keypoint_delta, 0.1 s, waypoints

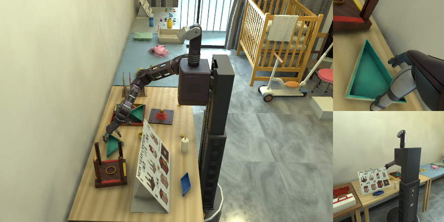R -311 1172 1298, 0 100 0, -87 0 -50, 81, tips 12 -10 103, 20 89 104, 5 90 105, -8 34 55, -18 33 50. Base. Camera 1226, 1 59 81, 100 -2 0

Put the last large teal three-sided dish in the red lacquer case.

R500522500500500501500500501t500500500i500501500m500501500r500500500l501500499 B500500500
